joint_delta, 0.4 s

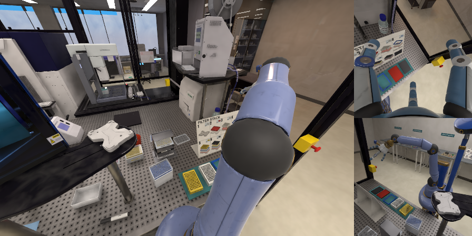R joints 46 4 -12 81 1 44 89, 375 -479 519, 42 -65 -64, -84 -55 0, 142, tips 0 -82 147, 71 41 147, -71 41 147. Torso joints 581. Base. Camera 22 117 764, 76 -31 -57, -38 -92 0

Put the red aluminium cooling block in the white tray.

R529527503524569519323482t500511501i488493502m512493502 B500500500
